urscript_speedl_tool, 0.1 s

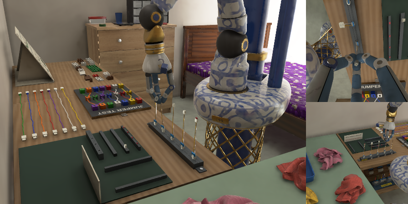R 25 303 824, 12 99 -4, -95 12 27, 0, tips 0 -8 146, 6 2 146, -6 2 146. Camera 430, 0 36 93, 100 -1 0

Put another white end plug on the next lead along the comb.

speedl(in_tool([0.003, -0.006, 0.010, 0.00, 0.00, 0.00]), a=5)
rq_move(255)
set_thumb([0.000, 0.000, 0.000])
set_index([0.000, 0.000, 0.000])
set_middle([0.000, 0.000, 0.000])
